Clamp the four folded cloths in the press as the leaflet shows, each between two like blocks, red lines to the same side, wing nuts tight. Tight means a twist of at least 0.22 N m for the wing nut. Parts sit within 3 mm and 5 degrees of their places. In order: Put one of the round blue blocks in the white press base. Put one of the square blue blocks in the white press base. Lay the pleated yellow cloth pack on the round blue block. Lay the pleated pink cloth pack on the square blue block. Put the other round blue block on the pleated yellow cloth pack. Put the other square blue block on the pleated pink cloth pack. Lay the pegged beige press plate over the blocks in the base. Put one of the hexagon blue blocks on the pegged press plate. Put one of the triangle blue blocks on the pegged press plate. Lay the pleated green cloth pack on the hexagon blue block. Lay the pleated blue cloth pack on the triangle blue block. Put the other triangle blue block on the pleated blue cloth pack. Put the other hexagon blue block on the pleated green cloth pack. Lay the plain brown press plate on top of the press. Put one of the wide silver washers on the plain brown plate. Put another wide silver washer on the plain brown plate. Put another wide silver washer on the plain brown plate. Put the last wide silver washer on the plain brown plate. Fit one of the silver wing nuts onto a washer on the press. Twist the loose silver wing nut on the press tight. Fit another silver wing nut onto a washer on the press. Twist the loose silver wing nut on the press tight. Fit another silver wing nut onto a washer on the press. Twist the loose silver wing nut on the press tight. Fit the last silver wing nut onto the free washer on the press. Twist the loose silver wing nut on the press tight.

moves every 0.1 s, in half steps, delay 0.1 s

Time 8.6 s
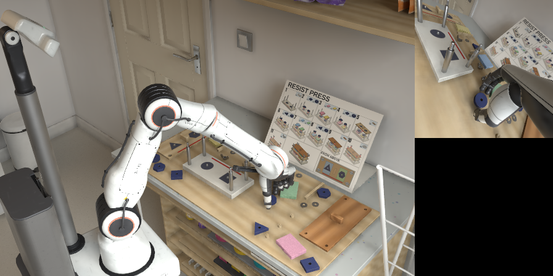C534 R538789580500600500528500596056t522528676i533605678m509605678r486557594l470556584e457659523

hold
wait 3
Rt500502501i500497500m500497500
Rt500507501i500492500m500492500
Rt500502500i500497500m500497500
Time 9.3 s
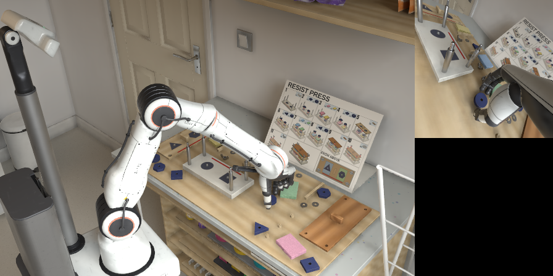C534 R538789580500600500527500596051t522530677i533601678m509602678r486557594l470556584e457659523

Rt500507499i500497499m500497499r500500499l501500499
Rt500512498i500495499m500495499r500500496l501500496
Rt501515497i499492499m500493498
Rr500500496l501501496
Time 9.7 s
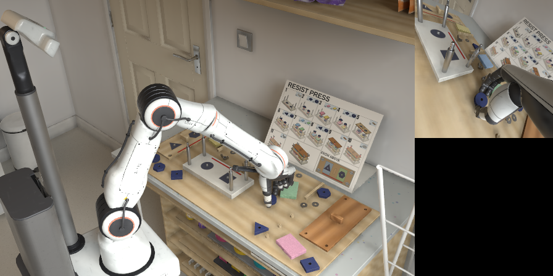C534 R538789580500600500527500596039t522537676i534597678m509598678r486557590l470556581e457659523

Rt501511498i499493499m500494499r500500496l501501496
Rr500501496
Rr500501496l500501497
Rm499494498r500501496l500501497
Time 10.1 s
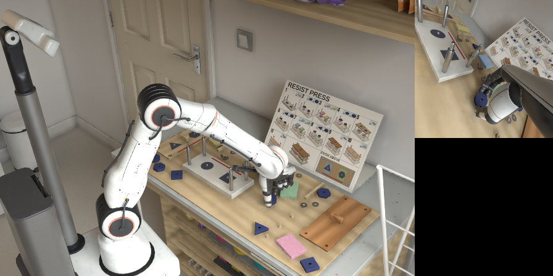C534 R538789580500600500527500596039t522537676i533596678m509597678r486557585l470558576e457659523

hold
Rr500501496l500501497
R500496498
R498482498
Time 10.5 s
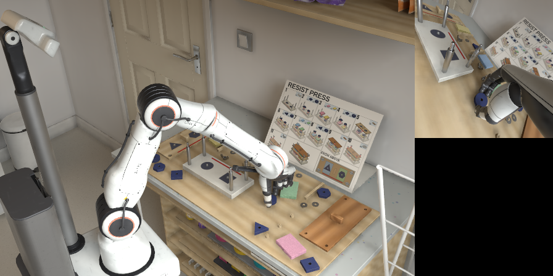C534 R538789580500600500527500596039t522537676i533596678m508597678r486558581l469559573e457659523

R498460498t501512497r499502499l500501499
R498430500
R498408500
R489398508r500502499
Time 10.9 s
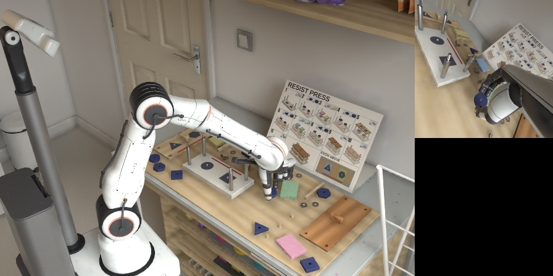C534 R537775580501600500528500596039t522537676i533596678m508597678r486560580l469560572e450655521

R475402519
R454422538500510502500
R436440554500520502500
R425460562500524500500
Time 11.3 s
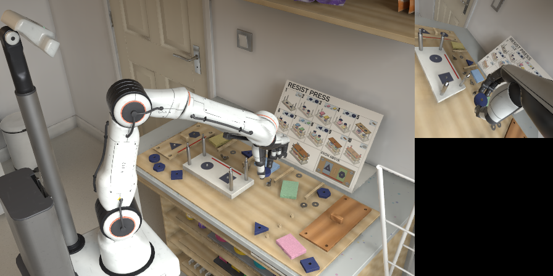C534 R529758587500600500535500594039t522537676i533596678m508597678r486561579l469560572e435651518

R422466566500526500500
R425476562500524502500
R429484559502524502500
R438498551502522500500
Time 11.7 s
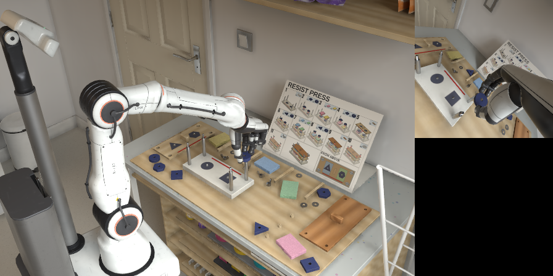C534 R513753601500600500552500585039t522537676i533596678m508597678r486561579l469560572e423650514

R445514546500520500500
R450526541500518502500
R454530538502518502500
R457532534502518500500
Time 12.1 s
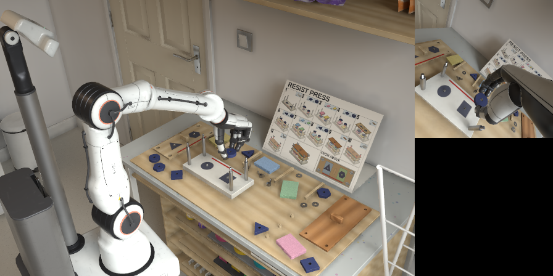C534 R501759612500600499565500576039t522537676i533596678m508597678r486561579l469560572e421650513

R459534533502516500500
R459536533502516502500
R459536532502516502500
R459536533500518500500
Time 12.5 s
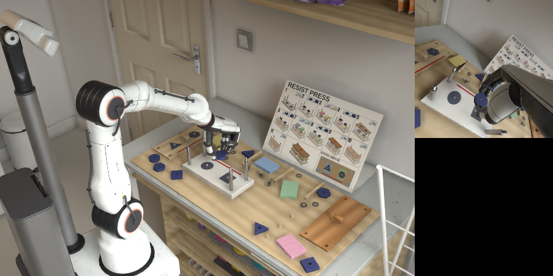C534 R493766619500600500573500568039t522537676i533596678m508597678r486561579l469560572e423650517

R459538533500518500500
R458540536502518500500
R459540533502518500500
R470534526502512500500
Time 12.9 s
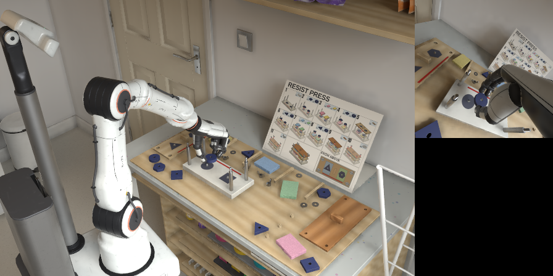C534 R484775627500600500582500557039t522537676i533596678m508597678r486561579l469560572e426651526

R484526513502506500500
R492514503
hold
hold
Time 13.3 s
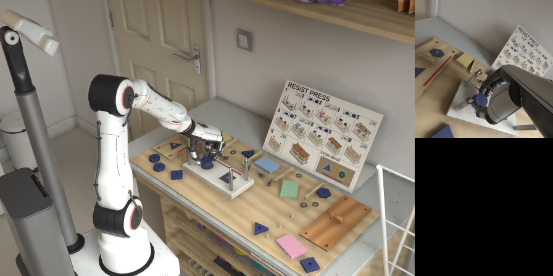C534 R481779629501600501583499555039t522537676i533596678m508597678r486561579l469560572e427652529

hold
Rt500512497
hold
R503498495
hold
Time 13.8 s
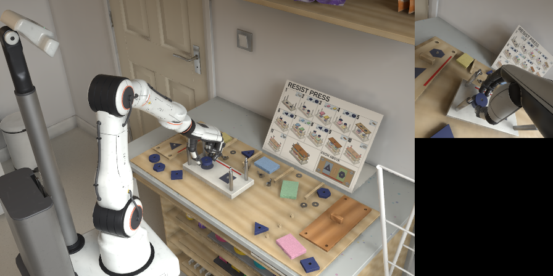C534 R482779629501600501583499555039t521537676i533596678m508597678r486561579l469560572e427652529

hold
hold
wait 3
R500500498498500500500
R500500500
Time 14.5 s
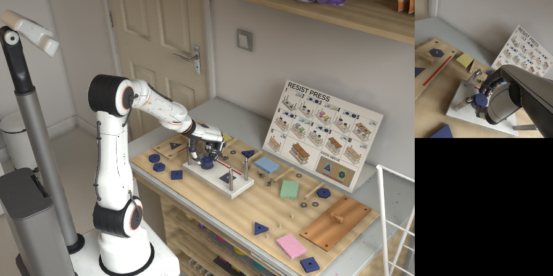C534 R482779629501600500583499555039t521537676i533596678m508597678r486561579l469560572e427652529

R500502502
R500506500
R500508498
R499508496
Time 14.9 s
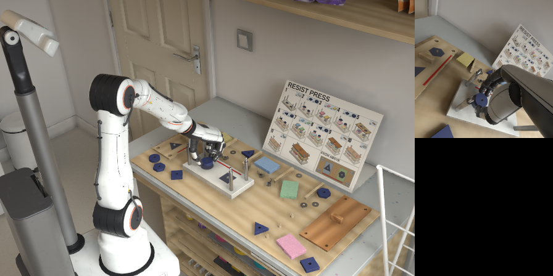C534 R482781629500600500583500555039t521537676i533596678m508597678r486561579l469560572e427652531

R500506498
R500506498
R500506498
R500508498
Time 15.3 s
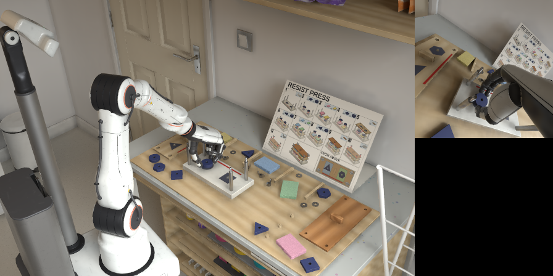C534 R482782629500600500583500555039t521537676i533596678m508597678r486561579l469560572e428652532

R502508498
R502508498
hold
R500498498
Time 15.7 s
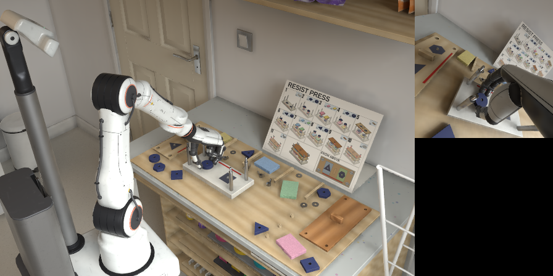C534 R482783629501600500583500555039t521537676i533596678m508597677r486561579l469560572e428653533

hold
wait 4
Rt501508499i500496499m500497499
R500496498t500502500i500499500m500499500
Rt500499500i500501500m500501500
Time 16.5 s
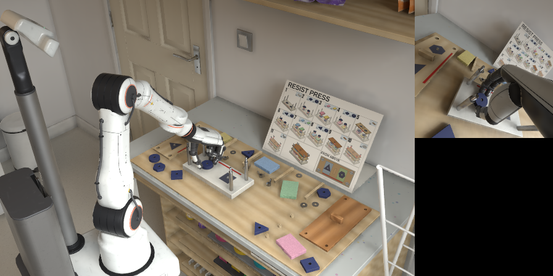C534 R482783629501600500583500555040t521536676i534596678m508597678r486561579l469560572e428653533

Rt500499500i500502500m500502500
Rt500498500i500502500m500502500
R499494496t500498500i500503500m500503500
R495480495t500494500i500507500m500506500r500499502l500499502
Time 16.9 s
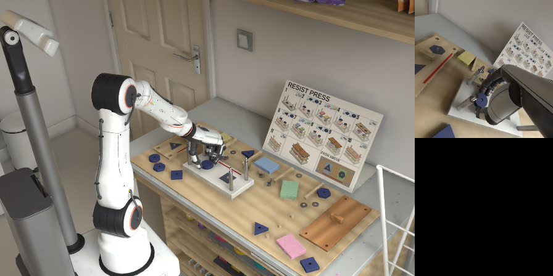C534 R482783629501600500583500555044t521534676i534599678m508600678r486561579l469560572e428653532

R483464493r500500505l501497507
R455460487500502500500t501496500r500498505l500498505
R432466481500508500500r500497509l501498507
R440480482498528500500l501499505
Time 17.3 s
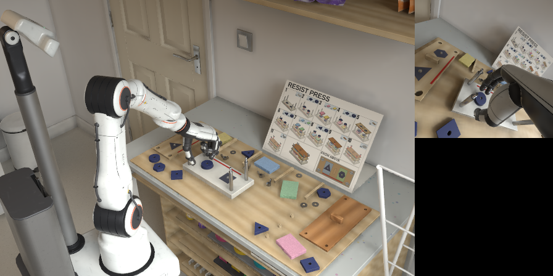C534 R473775627501600500585499553055t521529676i534605678m508605678r486559586l469557579e423651524

R463490488498548502500t500499500r499501505l501498504
R479496494498556502500r500500503l500500502
R481498495498558502500l501500502
R481498495498558502500r500499502l501500502
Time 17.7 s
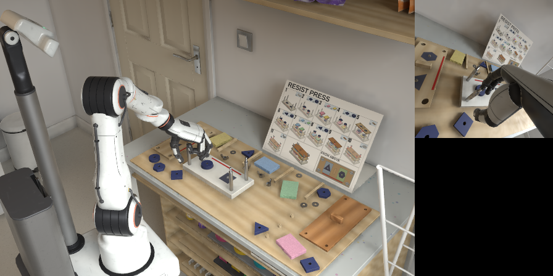C534 R466773625501600501599499516056t521528676i534605678m508605678r486558592l469556583e422652530

R481496493498556500500
R481496493498558500500
R481496493496558503500
R481498493496558503500
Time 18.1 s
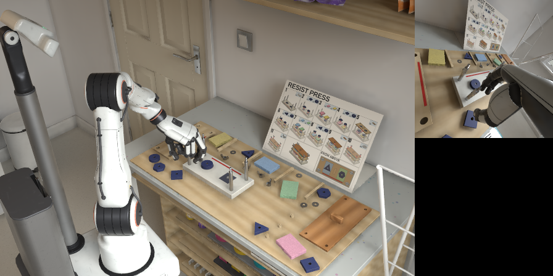C534 R462772624501600501596500473056t521528676i534605678m508605678r486557593l470556585e422654540

R481500493498558500500
R481500493498556500500
R481502493498558502500
R483504493500558502500
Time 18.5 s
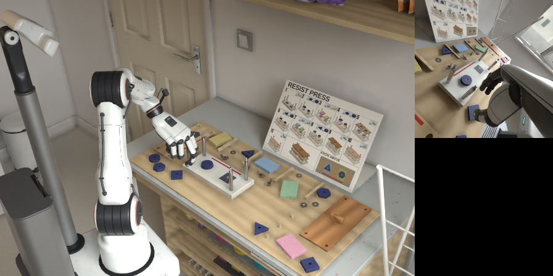C534 R457772623501600500576500435056t521528676i534605678m508605678r486557593l470556585e422659550

R483508493500558500500
R485510495498558500500
R487514496498558502500
R491518495500556502500
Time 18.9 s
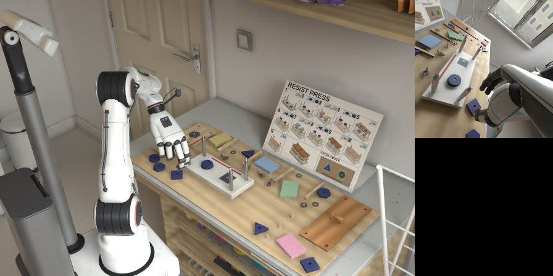C534 R454774623501600500541499409056t521528676i534605678m508605678r486557593l470556585e425664559

R495520495500554502500
R497518496500548502500
R500514498500538502500
R502516498500522502500
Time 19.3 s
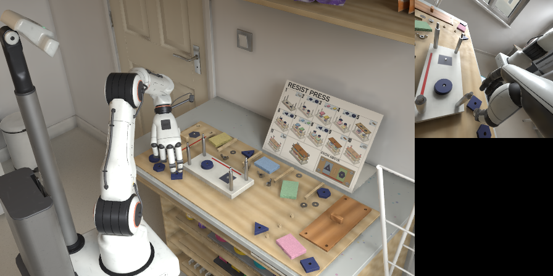C534 R453778622501600500507500400056t521528676i534605678m508605678r486557593l470556585e429668564

R501520496
R499514496
R500504498
R500498498502500500500
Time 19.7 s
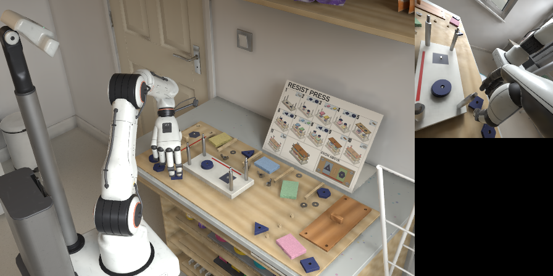C534 R453782622500600500503500400056t521528676i534605678m508605678r486557593l470556585e430669566

hold
hold
hold
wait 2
R500516498
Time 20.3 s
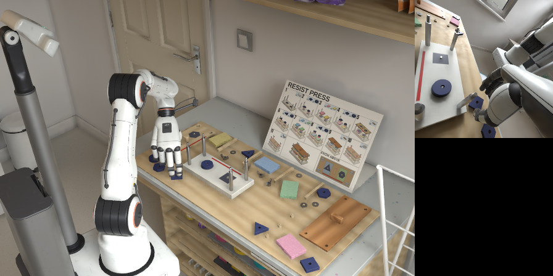C534 R453782622500600500503500400056t521528676i534605678m508605678r486557593l470556585e429668565

R500534498
R500538498
R500526498
R499514496
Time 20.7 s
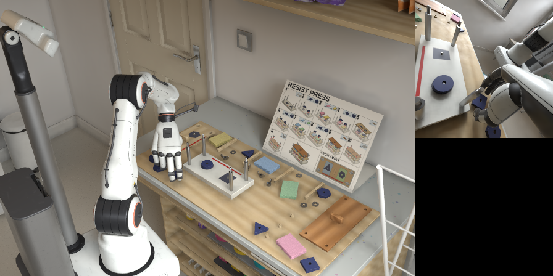C534 R453789622500600500503500400056t521528676i534605678m508605678r486557593l470556585e430671568

hold
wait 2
Rt500505500i500495500m500495500
Rt500511500i500489500m500489500
Rt500507500i500493500m501494500
